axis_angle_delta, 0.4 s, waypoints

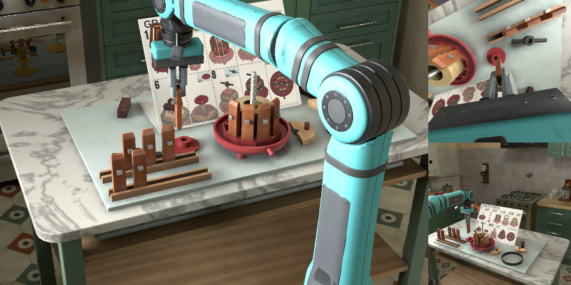R 589 4 163, 0 0 -100, 34 94 0, 10. Camera -651 797 914, 69 -50 -52, -58 -81 1

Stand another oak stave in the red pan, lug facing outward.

position: -1.1 -6.4 0.0; rotation: -0.01 0.02 -1.00 27.7; gripper: 0.0
